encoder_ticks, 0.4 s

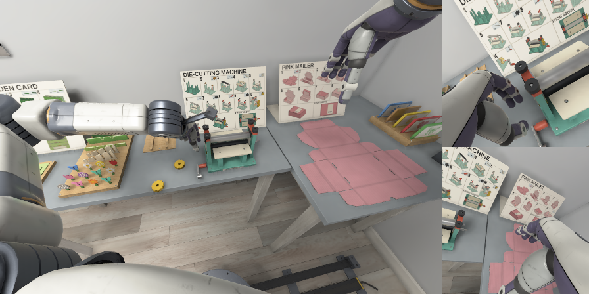R joints 123 42 -80 109 -90 98 -113, 480 -138 405, 0 0 -100, 100 0 0, 96, tips 15 -12 123, 21 106 124, 4 106 125, -13 107 122, -28 104 102. L joints 96 58 -96 132 54 -83 103, 489 193 146, 8 -18 -98, -93 -38 0, 28, tips 15 -25 124, 24 -69 125, 7 -69 125, -10 -40 66, -21 -39 60. Torso joints 629. Base. Camera 128 18 541, 67 16 -72, 23 -97 0
3449,2523,1143,3291,1022,3167,765,96,15,-12,123,21,106,124,4,106,125,-13,107,122,-28,104,102,3143,2711,957,3555,2657,1105,3222,28,15,-25,124,24,-69,125,7,-69,125,-10,-40,66,-21,-39,60,629,0,0,2048

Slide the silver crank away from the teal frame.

3449,2523,1143,3290,1023,3167,765,96,15,-12,123,21,106,124,4,106,125,-13,107,122,-28,104,102,3034,2695,878,3535,2493,1161,3297,28,15,-25,124,24,-69,125,7,-69,125,-10,-41,65,-21,-39,60,628,0,0,2048
